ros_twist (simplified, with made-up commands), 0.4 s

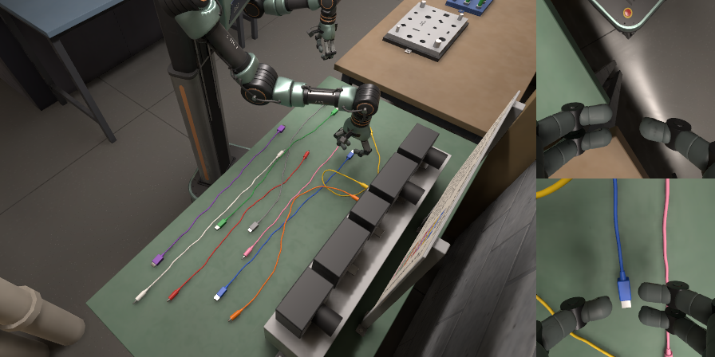R 542 -148 49, -3 5 -100, -92 39 4, 22, tips 0 -20 129, 12 19 131, -12 18 130. L 333 281 89, 0 -1 -100, -64 77 0, 23, tips 0 21 129, 12 -19 130, -12 -19 130. Base. Camera 541 -941 954, -20 53 -82, 94 33 -2

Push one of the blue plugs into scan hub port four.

right_twist: {linear: {x: -0.092, y: -0.226, z: 0.027}, angular: {x: 0.00, y: 0.02, z: -1.17}}
right_gripper: {position: 0.022}
right_thumb: {thumb_x: 0.000, thumb_y: 0.000, thumb_z: 0.000}
right_index: {index_x: 0.000, index_y: 0.000, index_z: 0.000}
right_middle: {middle_x: 0.000, middle_y: 0.000, middle_z: 0.000}
left_twist: {linear: {x: 0.000, y: -0.001, z: 0.001}, angular: {x: 0.00, y: 0.00, z: 0.00}}
left_gripper: {position: 0.023}
left_thumb: {thumb_x: 0.000, thumb_y: 0.000, thumb_z: 0.000}
left_index: {index_x: 0.000, index_y: 0.000, index_z: 0.000}
left_middle: {middle_x: 0.000, middle_y: 0.000, middle_z: 0.000}
cmd_vel: {linear: {x: 0.000, y: 0.000}, angular: {z: 0.000}}
